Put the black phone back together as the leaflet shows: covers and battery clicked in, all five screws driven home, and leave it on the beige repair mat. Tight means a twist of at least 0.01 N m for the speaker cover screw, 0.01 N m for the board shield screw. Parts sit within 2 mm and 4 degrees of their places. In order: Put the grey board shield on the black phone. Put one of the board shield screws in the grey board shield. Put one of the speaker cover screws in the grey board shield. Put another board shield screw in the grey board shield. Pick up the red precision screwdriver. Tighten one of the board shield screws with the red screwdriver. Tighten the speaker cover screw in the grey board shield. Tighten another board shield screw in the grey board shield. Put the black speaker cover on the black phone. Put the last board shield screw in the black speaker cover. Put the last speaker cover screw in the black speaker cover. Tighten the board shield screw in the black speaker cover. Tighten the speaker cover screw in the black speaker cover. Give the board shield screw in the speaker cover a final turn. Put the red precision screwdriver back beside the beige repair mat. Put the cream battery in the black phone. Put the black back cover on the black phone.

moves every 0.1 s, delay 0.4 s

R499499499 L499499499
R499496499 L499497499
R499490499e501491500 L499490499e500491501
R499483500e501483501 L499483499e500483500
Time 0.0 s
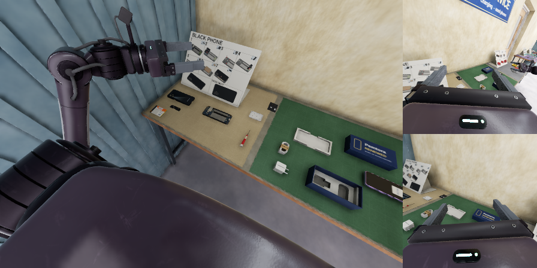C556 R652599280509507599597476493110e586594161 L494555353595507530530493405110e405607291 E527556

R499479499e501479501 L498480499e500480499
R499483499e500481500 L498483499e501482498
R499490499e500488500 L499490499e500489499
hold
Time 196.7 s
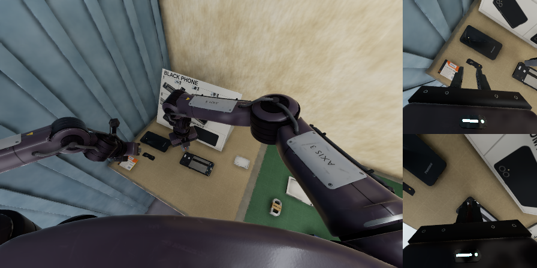C554 R478657341500600500595500530011e539564306 L426640329500589545600500500030e369555254 E505554

R500504498500554501500e498503500
R500504499500554500500e498504498
R500504499501554500500e498504499
R500504499501555500500e499503499
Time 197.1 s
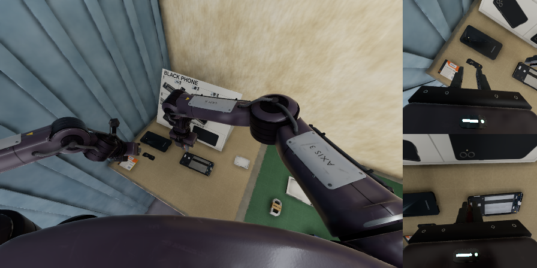C554 R479657341501600500591499459011e538564306 L426640329500589545600500500030e369555254 E505554

R501504499500555501500e499503500
R501504499500554501500e501503499
R501504499501554501500e498502501
R500504499501555500500e500503498
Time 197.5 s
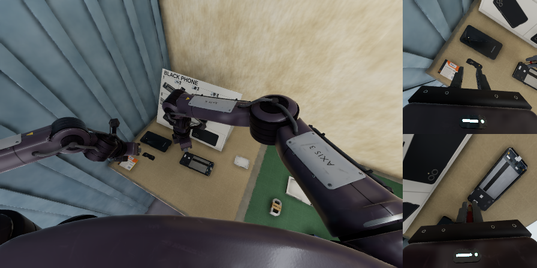C554 R478657341501600499532499405011e538564306 L426640329500589545600500500030e369555254 E505554

R500504499501555500500e500504498
R501504499500554501500e499508500
R501504499500550501500
R501504499500531501500
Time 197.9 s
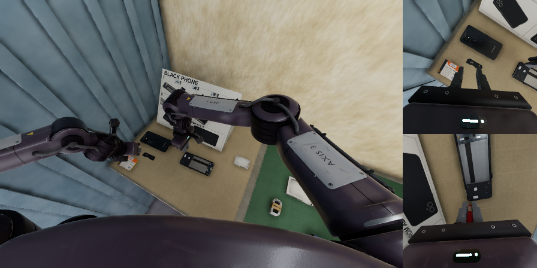C554 R479657340500600500443500418011e539564306 L426640329500589545600500500030e369555254 E505554

R501504499500511500500
hold
R501504499501501500500
hold
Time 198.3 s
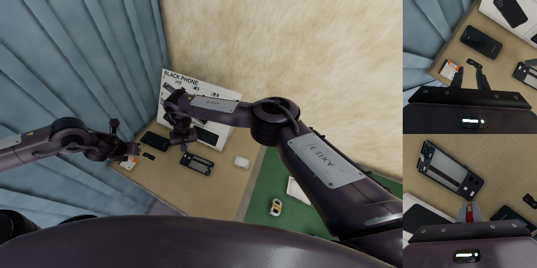C554 R479657340500600500401500484011e539566306 L426640329500589545600500500030e369555254 E505554

R501504499
hold
R501500499
R501497499500496501500
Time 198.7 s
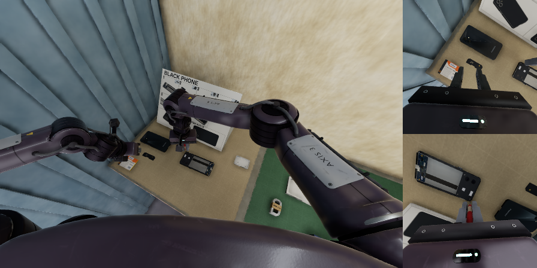C554 R479657340501600500400501494011e539567306 L426640329500589545600500500030e369555254 E505554

R501497499500477501500
R501497498500457500500e493481501
R502498497500448500500
R502498499500447500500
R501500499500447500500
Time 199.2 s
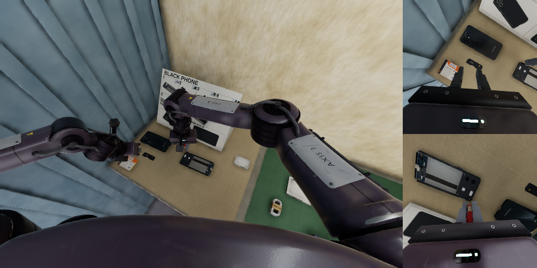C554 R479657340500600500400500493011e540567306 L426640329500589545600500500030e369555254 E505554

R501499500500447500500
R501499499500447500500
R501499499500447500500
R501499498500446501500e496494499
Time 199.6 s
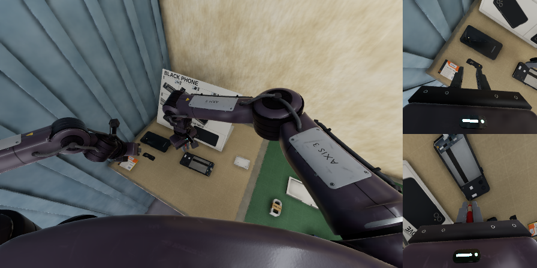C554 R479657340500600499432500427011e539560307 L427640329500589545600500500030e369555254 E505554

R501499498500446501500e498499500
R501499499500447500500e496500500
R501499499500447500500e496502499 Le500500501
R500499499500447500500e496503499
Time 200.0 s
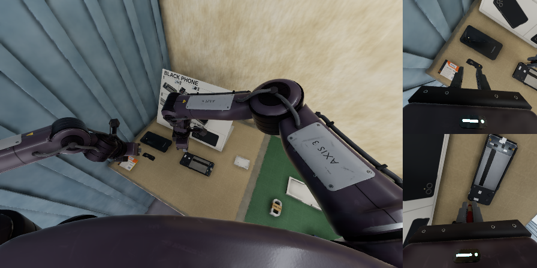C554 R479657340501600499508499400011e537554306 L427641329500589545600500500030e369555254 E505554

R501499499501447500500e497501499 Le500497502
R501500498500446500500e497503499
R501499499500446501500e498501499 Le500497502
R501500498500446501500e499502500
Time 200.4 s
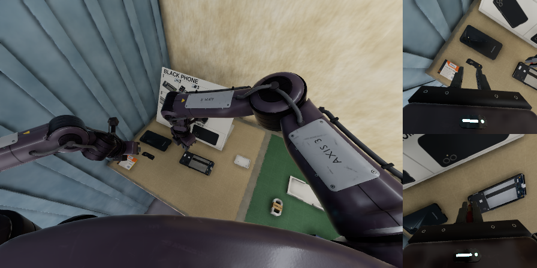C554 R479655340501600499579499438011e536553306 L427639329500589545600500500030e369555253 E505554

R501499499500447500500e497499499
R501500498500447500500e496502499 Le500503500
R500498498500446500500e498503499
R501498499500447500500e497502499
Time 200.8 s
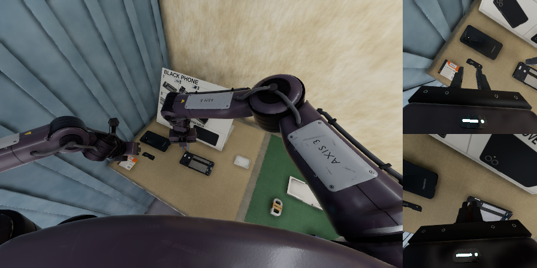C554 R479656340501600500599500516011e536553306 L427640329500589545600500500030e369555254 E505554

R501501497500447500500e497501498
R501499499500446501500e498498499
R502499499500446500500e498501500
R502499498500447500500e499503500
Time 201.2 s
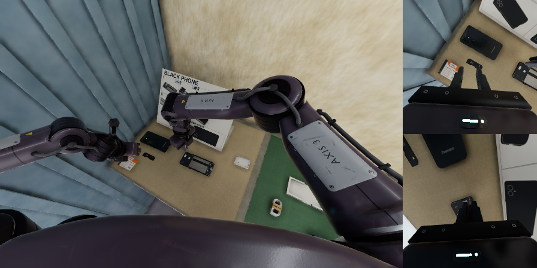C554 R478656340501600500555500584011e536553306 L427640329500589545600500500030e370555253 E505554

R501499498500451500500
R501500499500469500500
hold
R501500498
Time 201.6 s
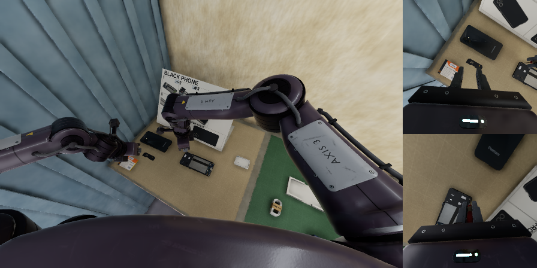C554 R479656340500600500475500597011e536553306 L427640329500589545600500500030e369555254 E505554

hold
hold
hold
R501504499
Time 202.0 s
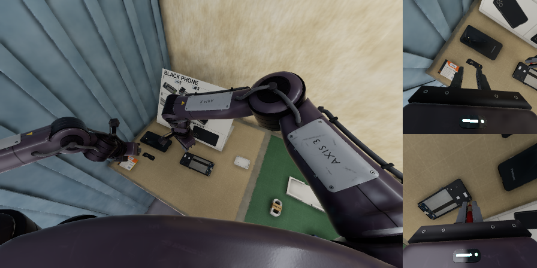C554 R478656340500600500434500575011e536551306 L427640329500589545600500500030e369555254 E505554

R501507499500503500500
R501506498500522500500
R502506498500543500500
R502506499500553501500
R502506499500554501500
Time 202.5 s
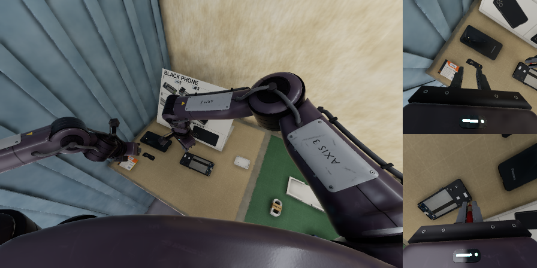C554 R478657340500600500434500575011e536552306 L427640329500589545600500500030e369555254 E505554

R501506498500554500500
R501506498500554500500
R501506498500554500500
R502506498500555500500e498513498
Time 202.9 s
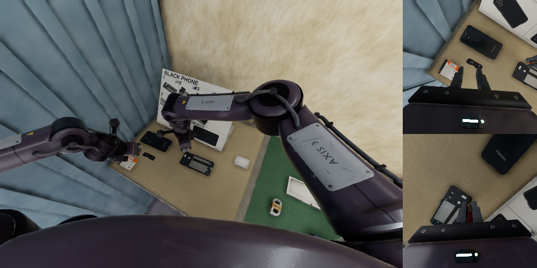C554 R478657341500600501472500596011e537557307 L427640329500589545600500500030e369555254 E505554

R502506498500555501500e498507500
R502506498500554501500e498506500
R501506498500554500500e497505498
R501506498499554500500e496504498
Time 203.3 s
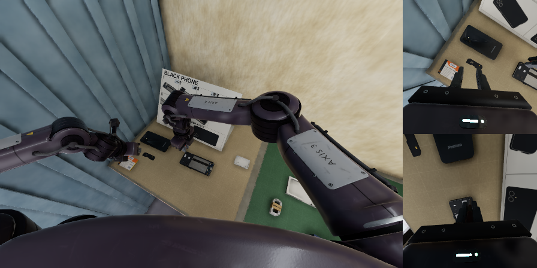C554 R478657341501600501551499586011e538563307 L426640329500589545600500500030e369555254 E505554

R501506498500554500500e497505498
R501506498500554500500e498505498
R501506498500554501500e498503500
R501506498500555501500e498505500
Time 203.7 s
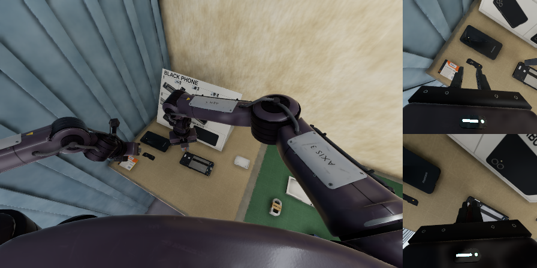C554 R478657341501600500600499509011e539564307 L426640329500589545600500500030e369555254 E505554

R501506499500554500500e497510498
R501506499500554500500
R501506499500555501500
R501506499500555501500
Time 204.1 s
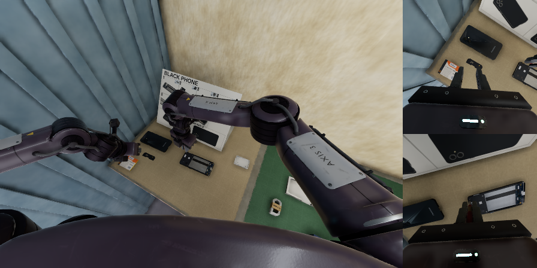C554 R478657341501600500581499442011e539564307 L426640329500589545600500500030e369556254 E505554

R501506499500554501500e500509498
R501506499500554500500e499503498
R501506499500554500500e497502499
R501506499500554500500e498503499
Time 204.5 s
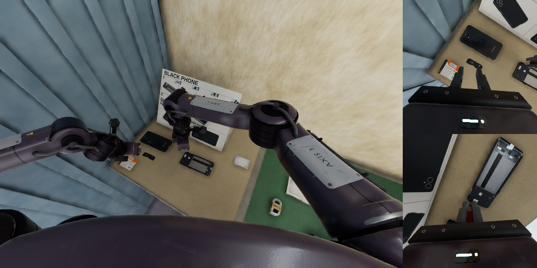C554 R478657341501600500501500400011e539568306 L426640329500589545600500500030e369555254 E505554

R501506499501555500500e498504499
R502506498500551500500
R502506498500531500500
R502506498500511500500
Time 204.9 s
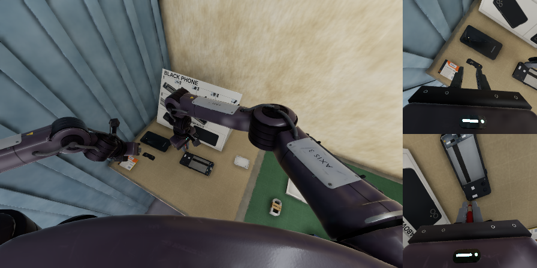C554 R478657341500600499435500424011e539569306 L426640329500589545600500500030e369555254 E505554

hold
hold
R502501498
R502497498500497500500
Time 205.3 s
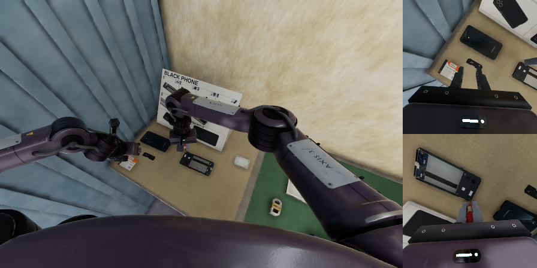C554 R478657341500600500401500489011e540571306 L426640329500589545600500500030e369555254 E505554

R502497498500477500500e498488502
R501497498500457500500
R501497498500448500500e494478502
R501499498500447500500
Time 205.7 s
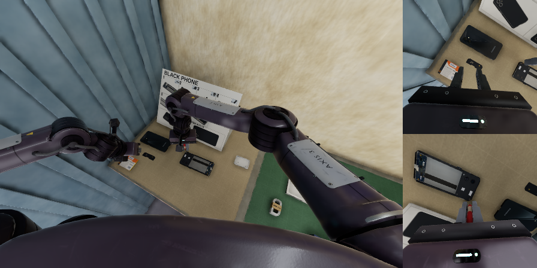C554 R478657340500600500400500493011e540571305 L427640329500589545600500500030e369555254 E505554

R501499499500447500500e492482500
R501499500500446500500
R502499500500446500500
R501500498500447501500
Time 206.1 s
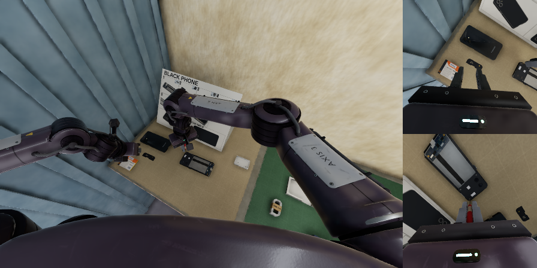C554 R478656340500600500419500442011e540564306 L426640329500589545600500500030e369555253 E505554

R501499498500447501500
R501499498500447500500e493494499
R501499499500447500500
R501499499500447500500e496501498
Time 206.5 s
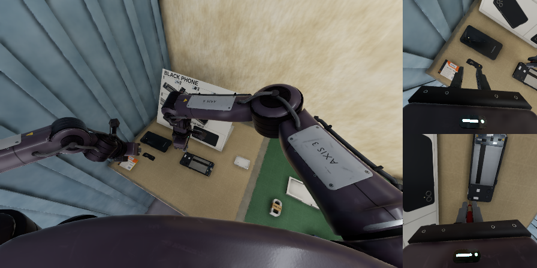C554 R479657340501600500488500401011e538557306 L427640329500589545600500500030e369555254 E505554

R500499498500446500500e498506500
R501500499500450500500 Le500500501
R501499499500469501500e497498500
R501499499
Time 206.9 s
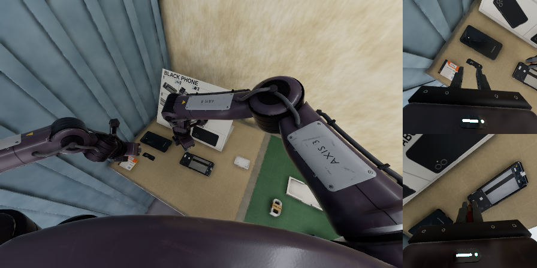C554 R479656340500600499564499423011e536553306 L427640329500589545600500500030e369555254 E505554

R502502498500499500500
hold
hold
hold
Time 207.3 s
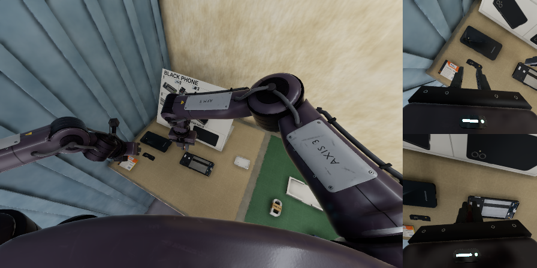C554 R478656340500600500598500481011e536553306 L427640329500589545600500500030e370555254 E505554

hold
hold
hold
hold
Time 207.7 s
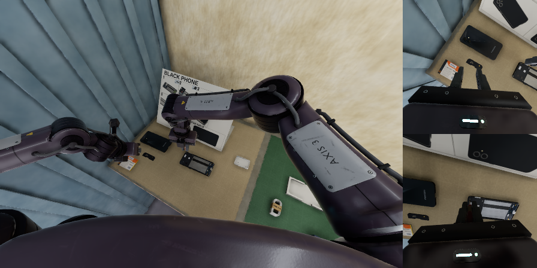C554 R478657340500600499598499482011e536553306 L427640329500589545600500500030e369555254 E505554

R501500499
R501503499
R501506499500504500500e498512498
R501506499501523500500e503520499
R502506498500543500500e504519499
R502506498499552500500e502516498
R502506498499554500500e501516498
R502506498500555500500e502517498
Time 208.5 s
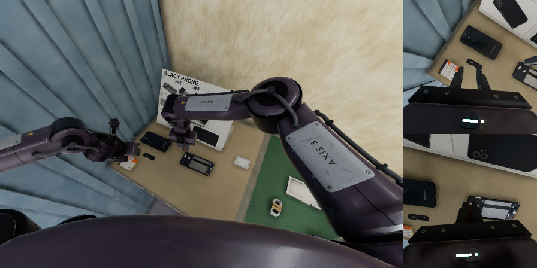C554 R478657340501600500598499481011e536555306 L427640329500589545600500500030e369555254 E505554

R503506497500555500500
R503506497500554500500
R502506497499554500500
R502506497499555500500
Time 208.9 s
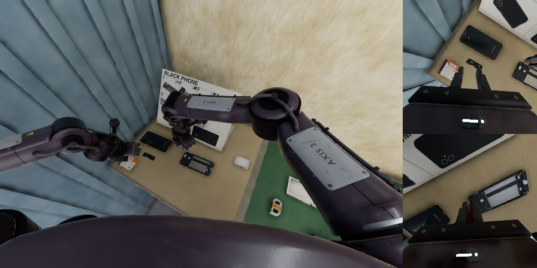C554 R478657341500600500560500420011e538561307 L427640329500589545600500500030e369555254 E505554

R502506497499555500500
R502506497499554500500e499509497
R502506498500554500500e498505498
R501506498500555500500e498504498
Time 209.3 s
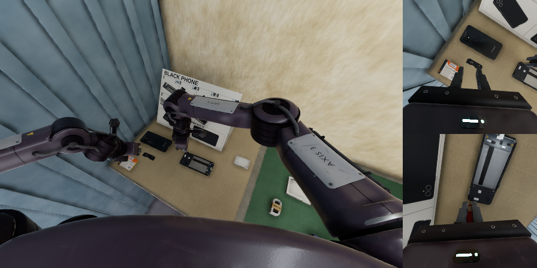C554 R478657341500600501492501400011e540567306 L427640329500589545600500500030e369555254 E505554

R501506498500551501500e499508498
R501506498500532500500e498508497
Re496504498
hold
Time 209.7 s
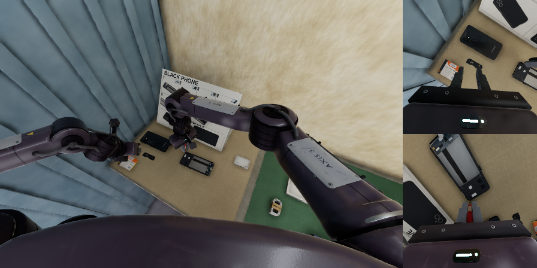C554 R478657341500600500415501447011e540570306 L426640329500589545600500500030e369555254 E505554

hold
R502498498 L502504501498492499514
R502491498500499501500e503491503 L503509504496482498500
R507489499501491501500e510484505 L504514506495474497500
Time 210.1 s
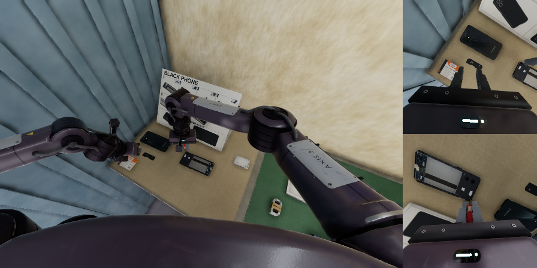C554 R478657341500600500400501493011e540571305 L426640329500589545600500500030e369555254 E505554

R514492498503481501500e516482507 L504517506495468497500
R520494496505471501500e527484506 L505518506496466499500
R524494495506464500500e532485504 L505517506496465500500e527515549
R526494496506462500500 L505518506498464501500e531507548
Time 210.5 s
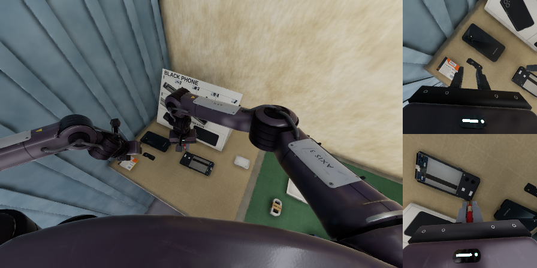C554 R479656340500600500400500493011e541569306 L427643330496591542599498514030e371558260 E505554

R525493497507461499500 L505517507499465502500e533501545
R525493497508461497500 L504513505500472502500e530498535
R525494496508461496500e529489497 L502509503501480502500e521497523
R525494496508461496500 L501505501501488501500e514497514
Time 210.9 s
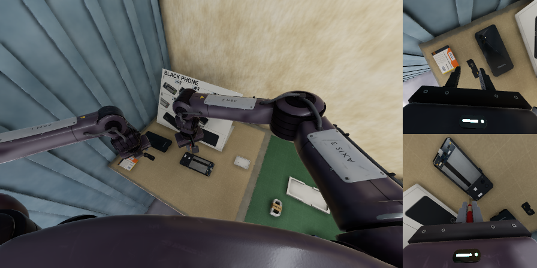C554 R485653339498600506409501459011e553562308 L428650332482593531584497555044e380565280 E505554

R525493496508461495500 L501502500501494501500e509497509
R526493496509462494500 L501500499500497501500
R526494496509462493500 L501500498500499500500
R525494496509462492500
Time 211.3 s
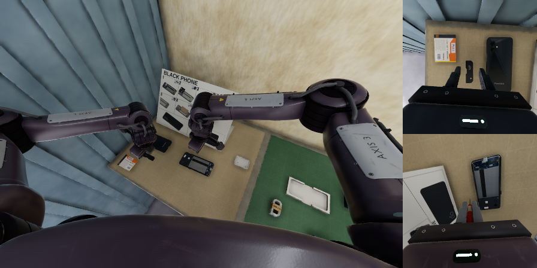C554 R497650338494599516455512412011e567555307 L429657336468593517547500588044e391564295 E505554

R525494497510462491500 L500499499
R525494497511462490500e522483488
R525493497511463490500e520481487
R526493497511463489500
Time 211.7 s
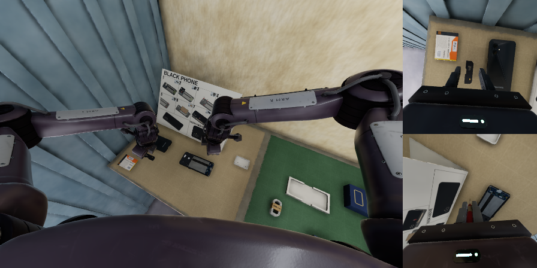C554 R508648337491596525514526404011e579548304 L429658336466593516542500591044e393563297 E505554

R526493497511463488500e525492483
R525494496511464487500e529503481
R525494496512465486500e535513476
R526494496512465485500e536516472
